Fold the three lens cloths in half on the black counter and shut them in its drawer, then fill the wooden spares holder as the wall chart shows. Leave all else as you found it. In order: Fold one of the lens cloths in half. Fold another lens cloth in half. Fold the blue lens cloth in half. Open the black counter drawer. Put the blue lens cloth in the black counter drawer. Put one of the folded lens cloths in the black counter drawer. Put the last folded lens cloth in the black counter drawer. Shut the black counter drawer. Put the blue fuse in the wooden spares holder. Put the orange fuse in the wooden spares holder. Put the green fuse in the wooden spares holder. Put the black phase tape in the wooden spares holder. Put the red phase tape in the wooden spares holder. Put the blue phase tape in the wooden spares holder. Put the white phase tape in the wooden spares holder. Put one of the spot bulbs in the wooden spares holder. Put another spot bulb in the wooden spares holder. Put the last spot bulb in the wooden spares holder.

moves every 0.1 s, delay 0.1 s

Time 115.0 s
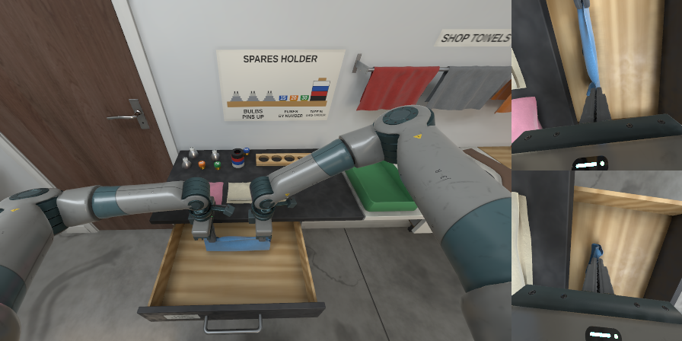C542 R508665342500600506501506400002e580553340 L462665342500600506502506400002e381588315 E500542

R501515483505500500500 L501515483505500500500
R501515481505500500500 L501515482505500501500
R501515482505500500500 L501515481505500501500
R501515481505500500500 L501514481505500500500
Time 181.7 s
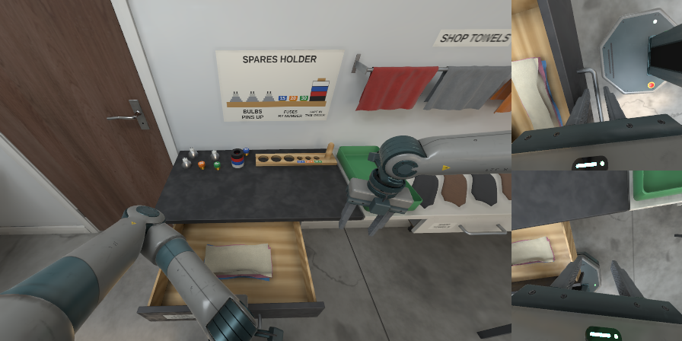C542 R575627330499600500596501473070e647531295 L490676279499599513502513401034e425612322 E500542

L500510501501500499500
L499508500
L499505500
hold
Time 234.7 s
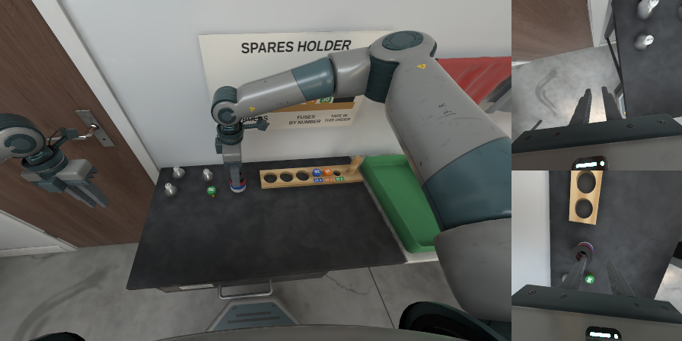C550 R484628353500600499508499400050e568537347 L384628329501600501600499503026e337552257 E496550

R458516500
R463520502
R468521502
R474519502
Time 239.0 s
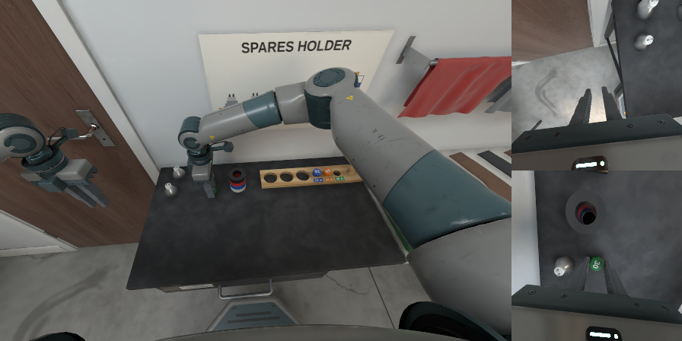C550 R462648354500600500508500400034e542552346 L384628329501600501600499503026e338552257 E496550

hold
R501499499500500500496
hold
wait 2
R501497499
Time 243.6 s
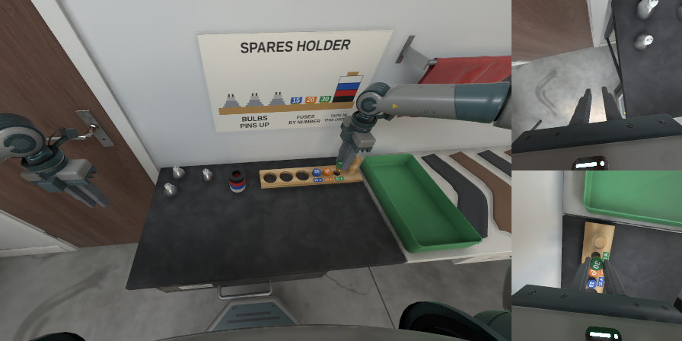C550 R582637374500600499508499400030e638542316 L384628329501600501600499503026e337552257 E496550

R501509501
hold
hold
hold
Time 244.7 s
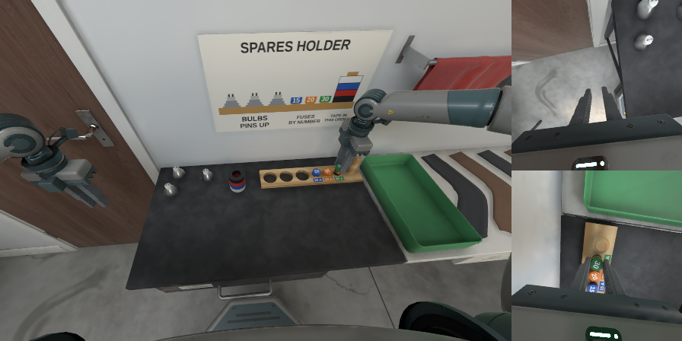C550 R583641375500600500508499400030e637544317 L384628329501600501600499503026e337552257 E496550

R500502498
hold
hold
hold
R500501499
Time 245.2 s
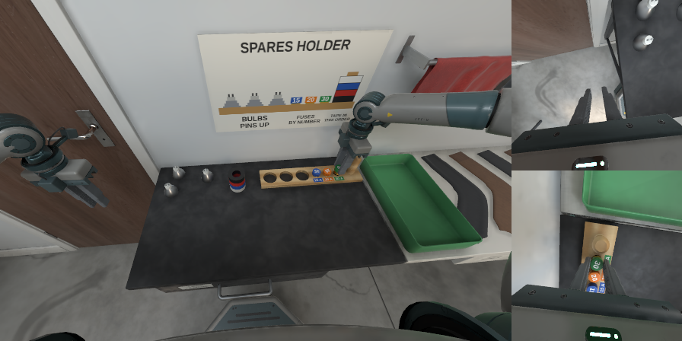C550 R583642375500600500508500400030e637545316 L384628329501600501600499503026e337552257 E496550

R500502499
R500504499
R500504499
R500504499
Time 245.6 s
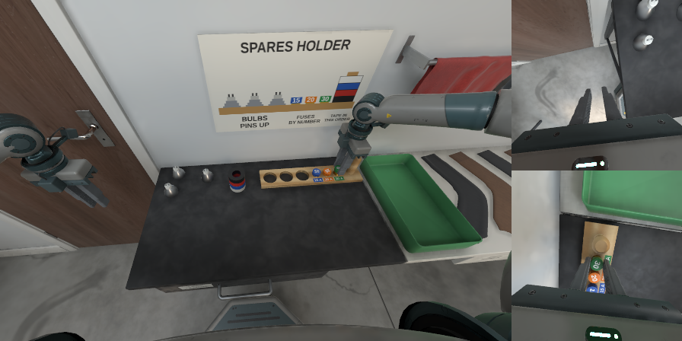C550 R582643375500600500508500400030e637545317 L384628329501600501600499503026e337552257 E496550

R500504499500501500500
R501503499
R501503500
R501503500
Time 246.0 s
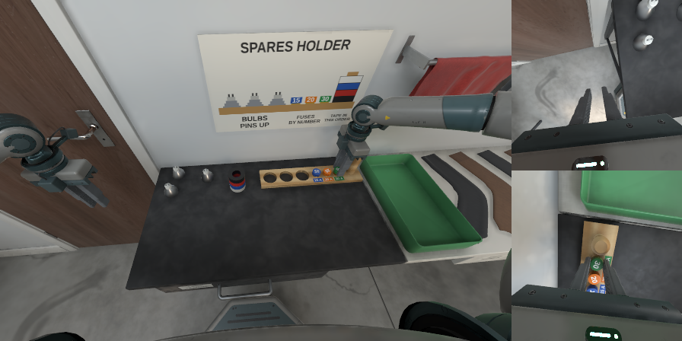C550 R582645375500600500507500400030e637546317 L384628329501600501600499503026e337552257 E496550

R500504499
R500504499
R500504499
R500499499
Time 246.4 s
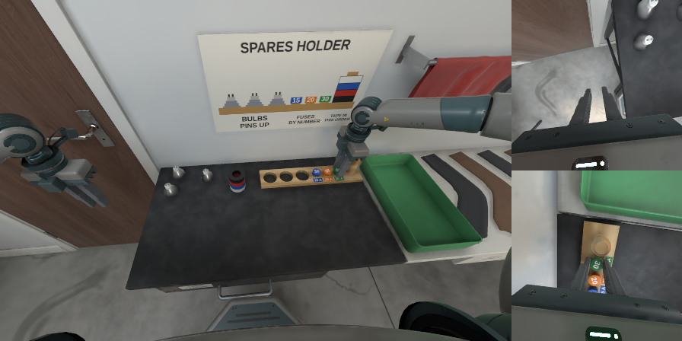C550 R582646375500600500507500400030e637547317 L384628329501600501600499503026e337552257 E496550

hold
hold
hold
hold
hold
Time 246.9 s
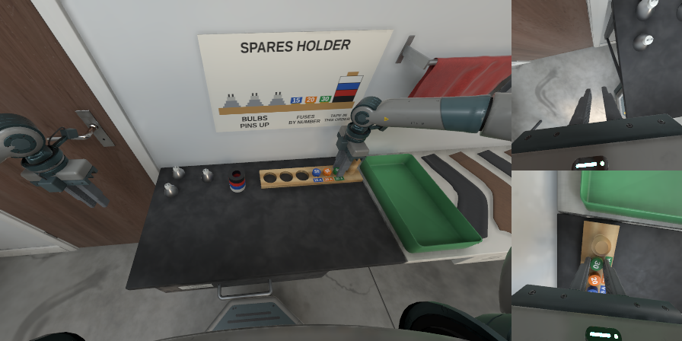C550 R582646375500600500507500400030e637547317 L384628329501600501600499503026e337552257 E496550

R501499499500500500520
hold
hold
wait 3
R500496499500500500530
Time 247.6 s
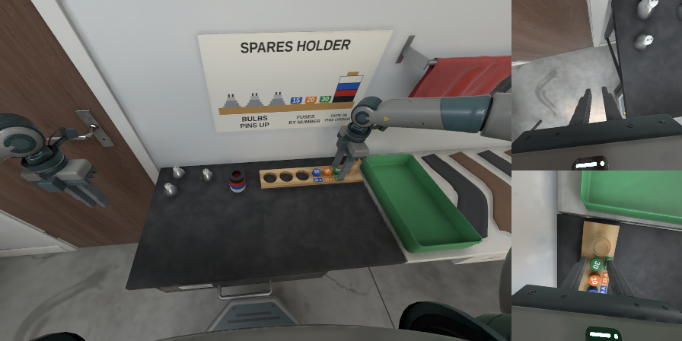C550 R583646375500600500507500400050e637547317 L384628329501600501600499503026e337552257 E496550

R500492499
R499485498500499501500
R498480498
R496476496500497500500
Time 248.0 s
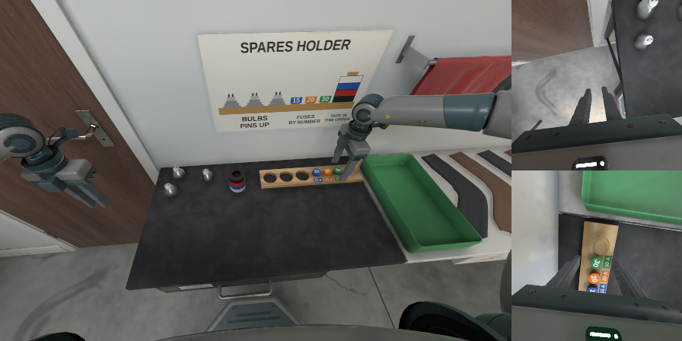C550 R582643375500600500507500400080e637546317 L384628329501600501600499503026e337552257 E496550

R492476495500495498500
R483476492501493496500
R473477491501492495500
R462479488501491494500
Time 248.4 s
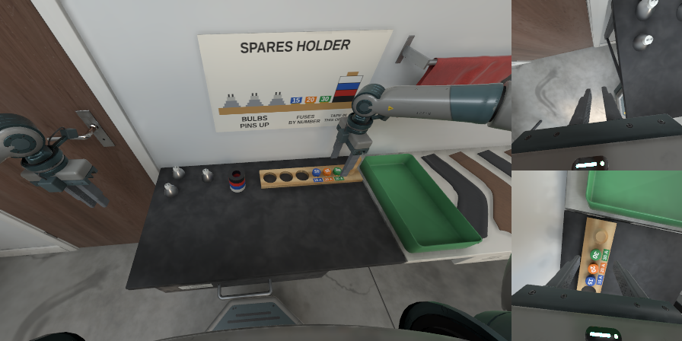C550 R578635373502600501513500401080e637542317 L384628329501600501600499503026e337552257 E496550

R454481487501490494500e468483526
R447483486501490494500
R445486487501490494500
R445489489501490494500
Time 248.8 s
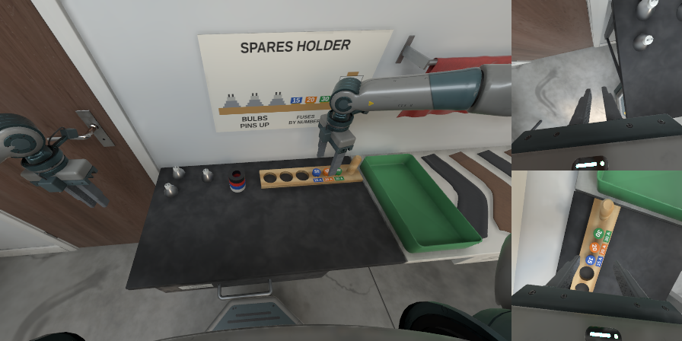C550 R563629369509600503524500403080e628537324 L384628329501600501600499503026e337552257 E496550

R447491491501490495500
R449493493502491496500
R450494494502492496500e452493524
R450495494502493496500e448493523
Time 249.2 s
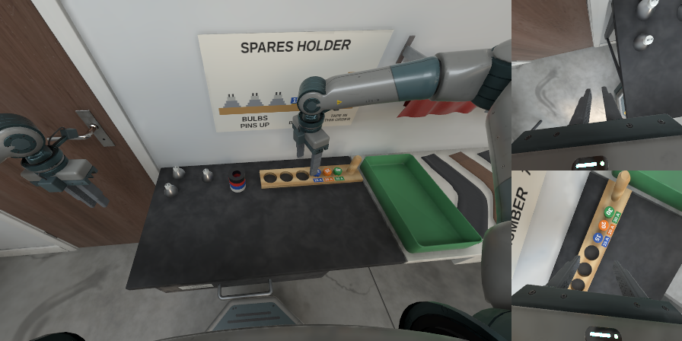C550 R545626367515599506535500406080e613534334 L384628329501600501600499503026e337552257 E496550

R450496495502493496500e447494521
R450496496502493497500
R450496496502493497500
R450496496502493497500
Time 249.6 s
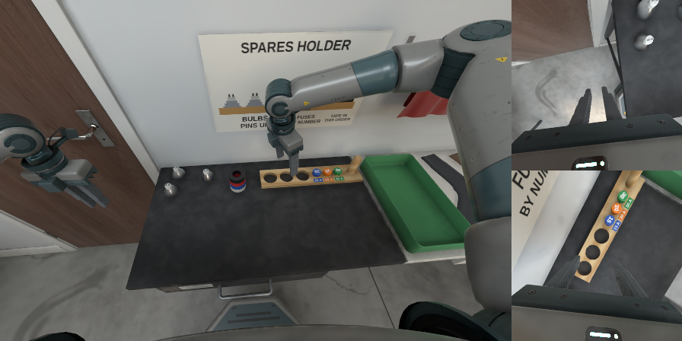C550 R527625366520598510543500410080e595532341 L384628329501600501600499503026e337552257 E496550

R449497496502493497500
R450497497502493497500
R451497497502492497500
R453498497502492496500e445499504
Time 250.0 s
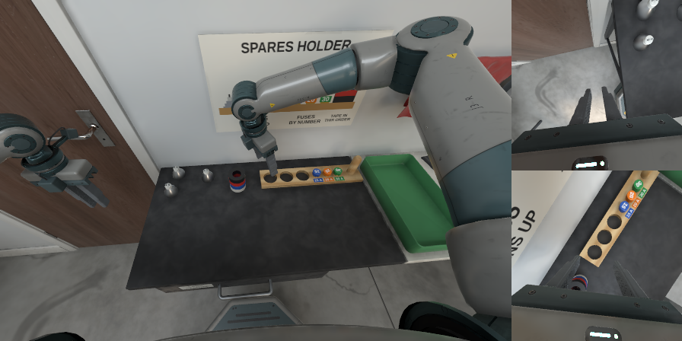C550 R510624365523597513550500414080e577532346 L384628329501600501600499503026e337552257 E496550

R455499497503493497500
R459504497502495498500
R464509497
R471515498
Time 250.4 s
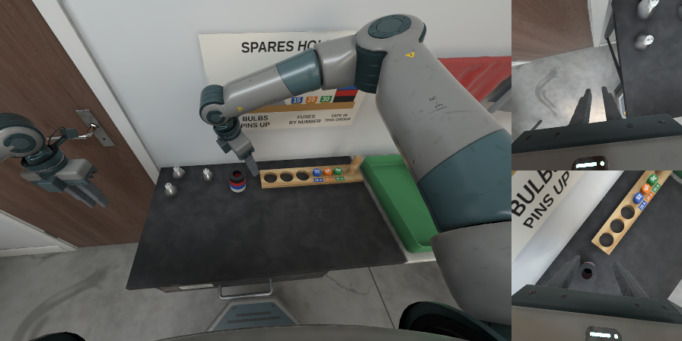C550 R495625364525595517557500418080e560531347 L384628329501600501600499503026e338552257 E496550

R477516499
R485513499
R490509498
hold
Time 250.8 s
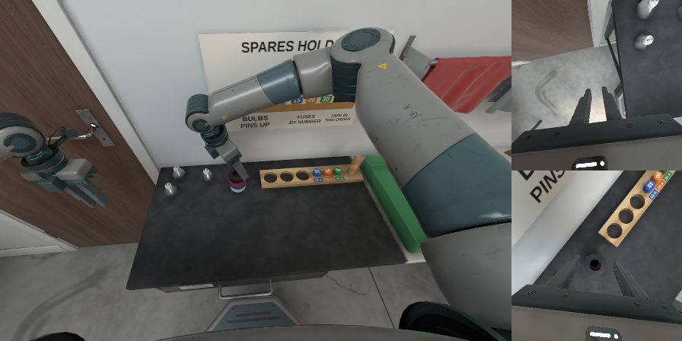C550 R487630364525595517557499418080e550536347 L384628329501600501600499503026e338552257 E496550

hold
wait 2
R501501499
R501503499
R501505499
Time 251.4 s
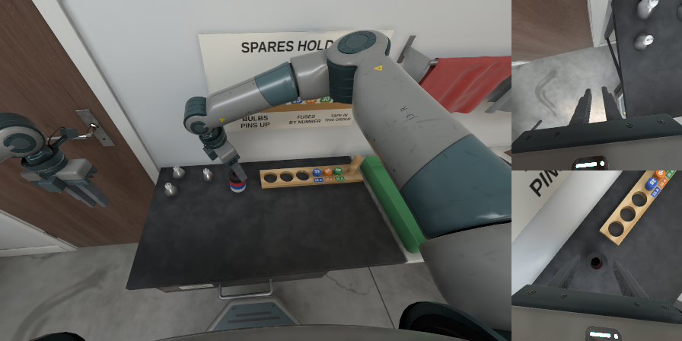C550 R486631364525595517557500418080e549537347 L384628329501600501600499503026e337552257 E496550

R501507499
R501509499
R501509499501501500500
R501509500
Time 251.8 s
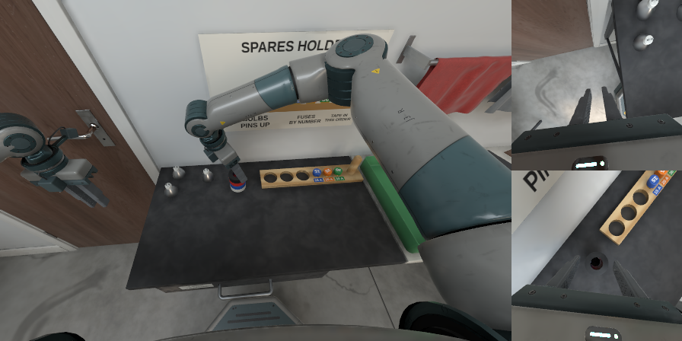C550 R486633364525595517557500418080e549539347 L384628329501600501600499503026e337552257 E496550

R501509499
R501508499
R501506499
hold
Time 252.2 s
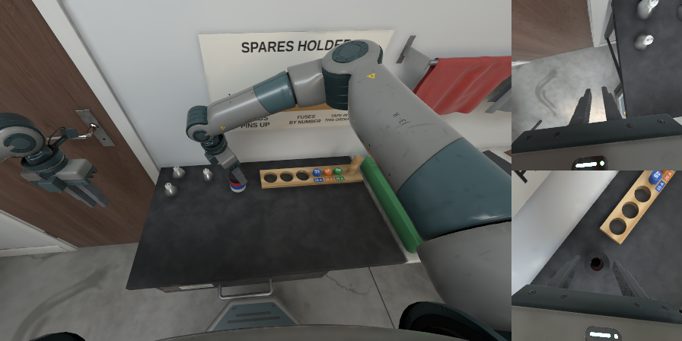C550 R486637364525595518556500417080e548541347 L384628329501600501600499503026e337552257 E496550

hold
hold
hold
R501499499500500500496
hold
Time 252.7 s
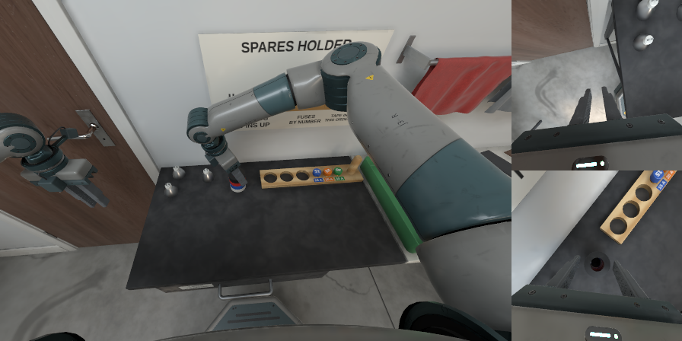C550 R486637364525595518556500417080e548541347 L384628329501600501600499503026e337552257 E496550

R501499499500500500496
hold
R501499499500500500496
hold
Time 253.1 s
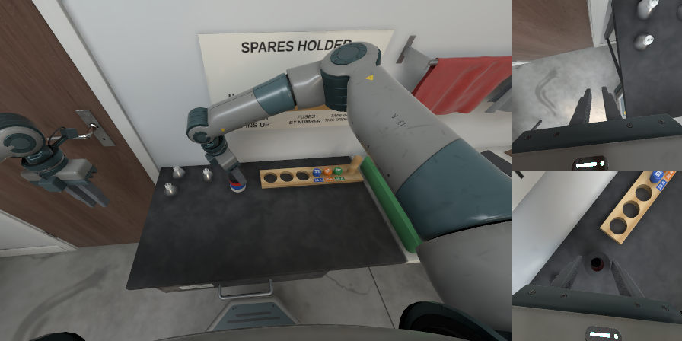C550 R486637364525595518556500417072e548541347 L384628329501600501600499503026e337552257 E496550

R501499499500500500496
hold
R501499499500500500496
hold
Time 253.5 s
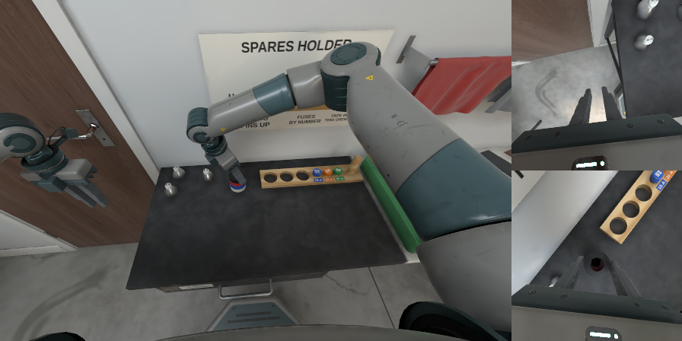C550 R486637364525595517556500417064e548541347 L384628329501600501600499503026e337552257 E496550

R501499499500500500496
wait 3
R501499499500500500496
hold
hold
R501496499
R502493499
R503487499
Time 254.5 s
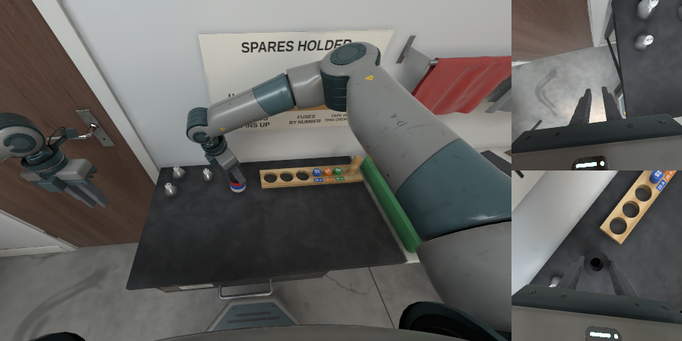C550 R486637364526595517556500417059e548541347 L384628329501600501600499503026e337552257 E496550

R504483499
R508482500
R513483500
R522484501
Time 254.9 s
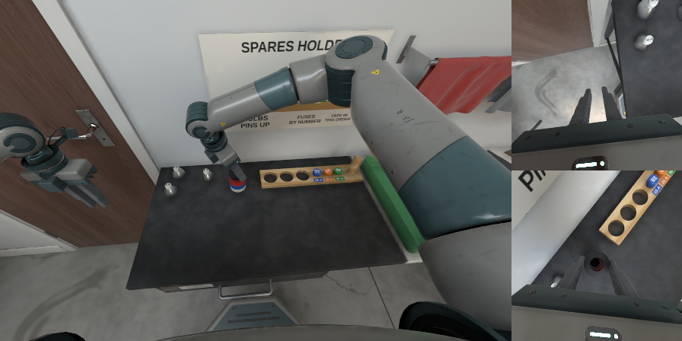C550 R487633364526595517556500417059e549538347 L384628329501600501600499503026e337552257 E496550

R531485502
R541486503
R549487504e544487499
R555489504e549488497
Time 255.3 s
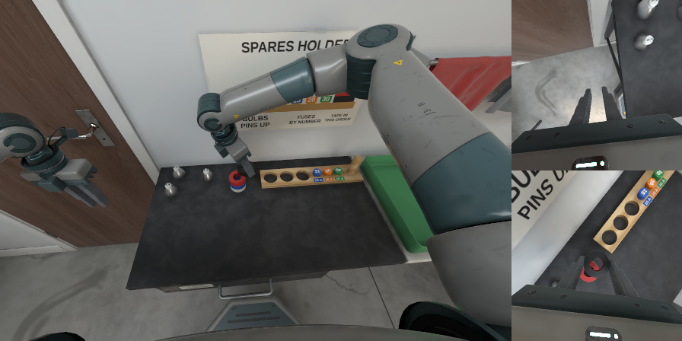C550 R496628365525595518556500417059e559534347 L384628329501600501600499503026e338552257 E496550

R559490505e554487494
R561492505
R562493505
R561493506
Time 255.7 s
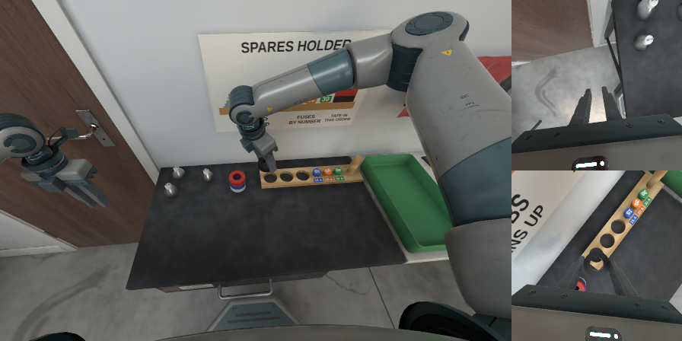C550 R515625367525595518557500418059e577530345 L384628329501600501600499503026e337552257 E496550

R559495506
R556496505
R553496504
R552496505e544497482
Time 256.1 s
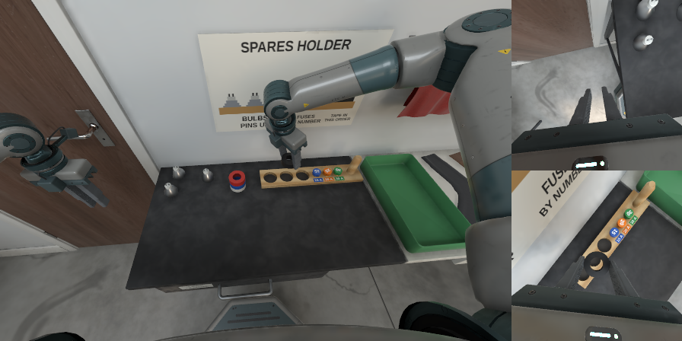C550 R535623369525595517556500417059e596528341 L384628329501600501600499503026e337552257 E496550

R552496505e541497481
R553497505e542498479
R553497505e540500478
R553497505e539501477
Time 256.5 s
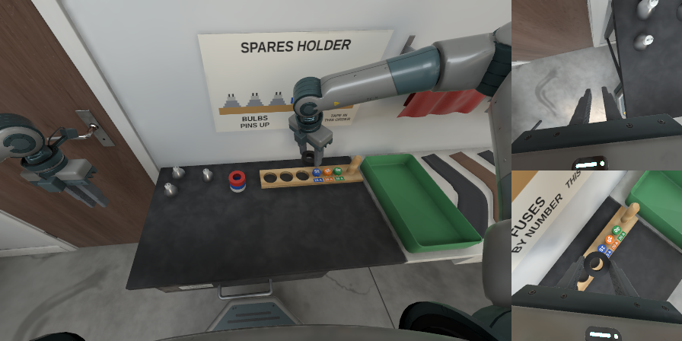C550 R552622371525595517556500417059e611528334 L384628329501600501600499503026e337552257 E496550

R552498505
R552498505
R551498506
R551498506
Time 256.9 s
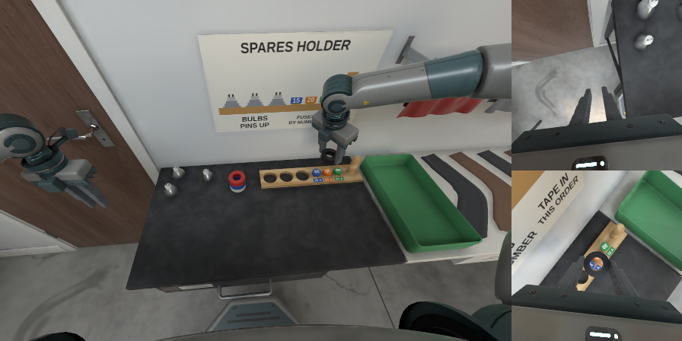C550 R570622373525595517556500417059e624528325 L384628329501600501600499503026e337552257 E496550

R549498506
R544499505e523502479
R538499505
R531502505
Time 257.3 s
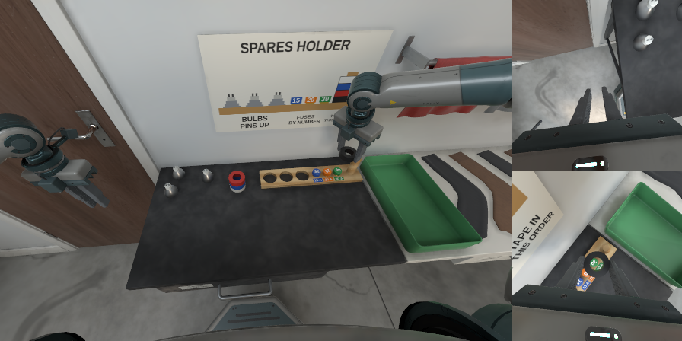C550 R586622375525595517556500417059e635530317 L384628329501600501600499503026e337552257 E496550

R525506504
R518507503
R511506501
hold
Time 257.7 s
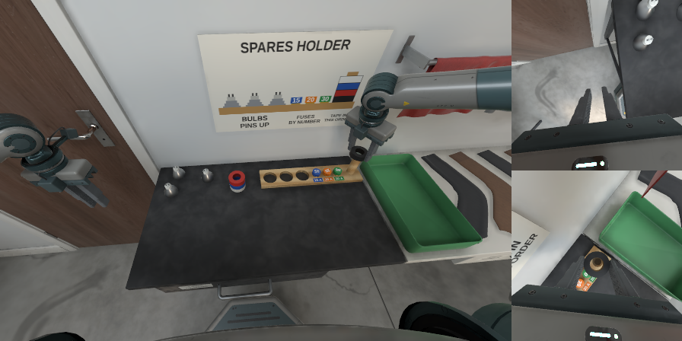C550 R595623377526595517556500417059e639531312 L384628329501600501600499503026e337552257 E496550

hold
R501499499
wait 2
R501501499
R500503499
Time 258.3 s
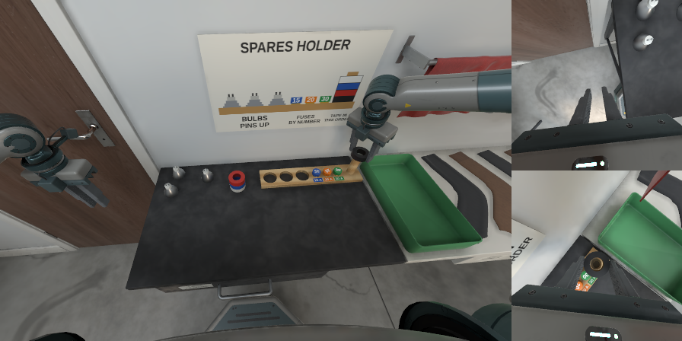C550 R597624377526595517556500417059e640532312 L384628329501600501600499503026e337552257 E496550

R500505498501500500500
R500505498
R501506498
R501506499
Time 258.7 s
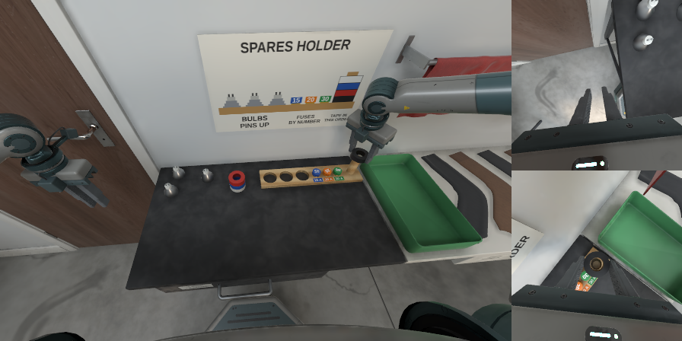C550 R597626377526595518556500417059e640533312 L384628329501600501600499503026e337552257 E496550

R501506499
R500499499
hold
hold
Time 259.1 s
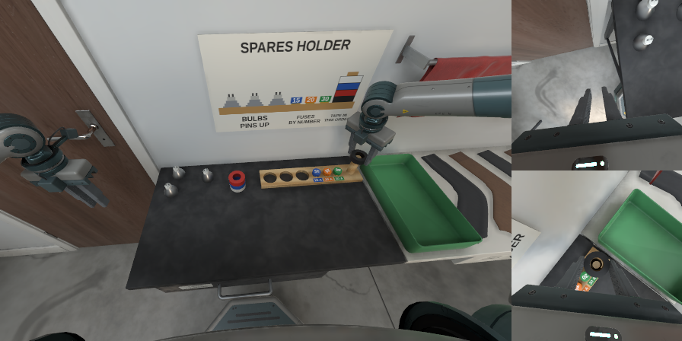C550 R597628377526595518556500417059e640534312 L384628329501600501600499503026e337552257 E496550

hold
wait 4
R500499500499500500500
hold
hold
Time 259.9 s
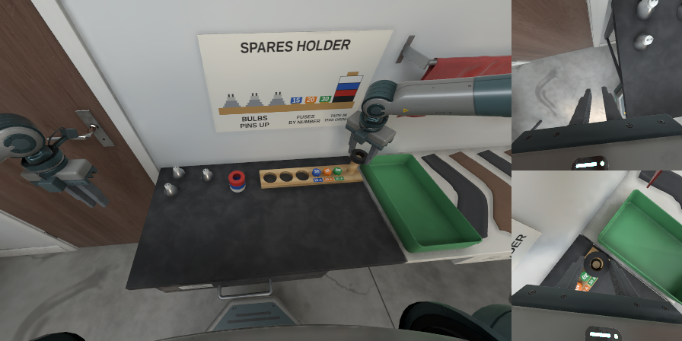C550 R597627377526595518556500417059e640533312 L384628329501600501600499503026e337552257 E496550

hold
hold
R500500499
R500501499
R500502499
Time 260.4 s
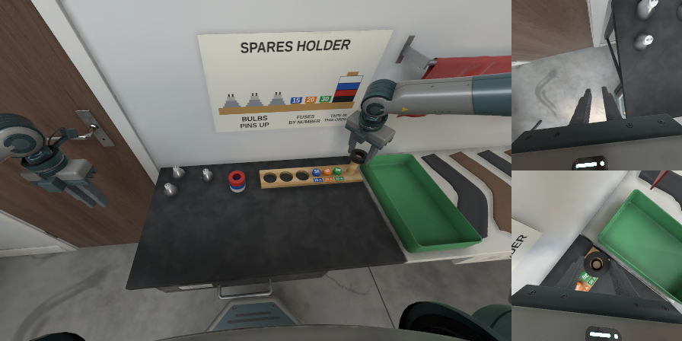C550 R596627377526595517556500417059e640533313 L384628329501600501600499503026e337552257 E496550

hold
R501502499
R500502499
R500502499
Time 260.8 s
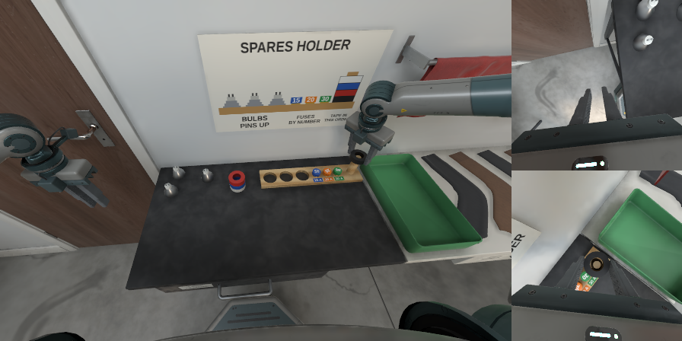C550 R596628377526595517556500417059e639534313 L384628329501600501600499503026e337552257 E496550

R500502499
R500502499
R500502499
R500502499
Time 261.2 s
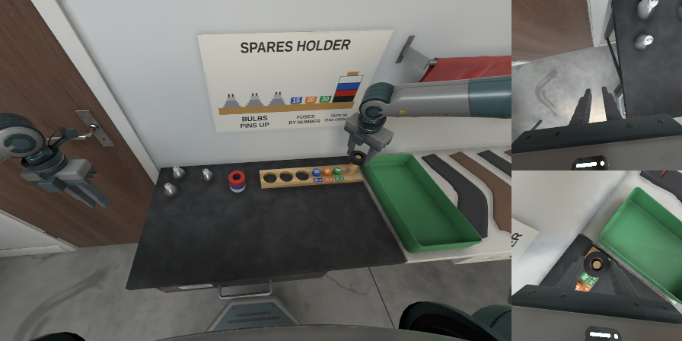C550 R596629377526595517556500417059e639534313 L384628329501600501600499503026e337552257 E496550

R501502499
R501502499501500500500
R501502499
R500502499
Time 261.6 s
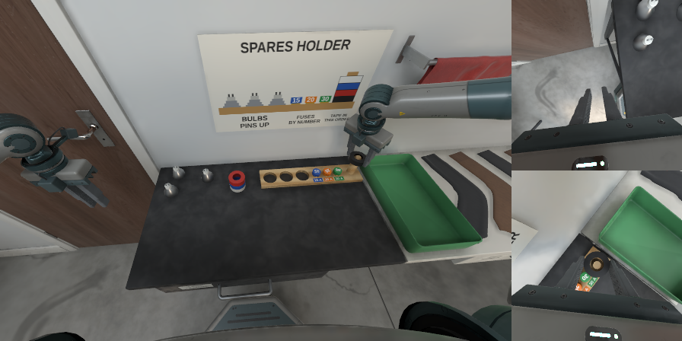C550 R596630377526595517556500417059e639535313 L384628329501600501600499503026e337552257 E496550

R500502499
hold
hold
hold
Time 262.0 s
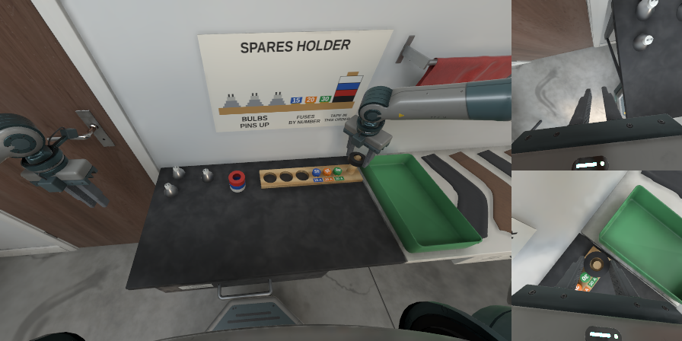C550 R596631377526595518556500417059e639535313 L384628329501600501600499503026e337552257 E496550

R500500499
R500502499
R500504499
R501505499
R501506499
R501506499
